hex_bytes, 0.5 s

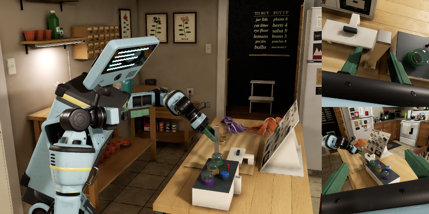R -93 287 1082, 77 7 63, 63 -15 -76, 110. L 244 542 1544, 68 69 -24, -34 1 -94, 50. Base. Camera 703, -1 24 97, 100 2 0

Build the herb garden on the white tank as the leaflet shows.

8008008008008008000007F87FB8738147FD7EFE9A800800800
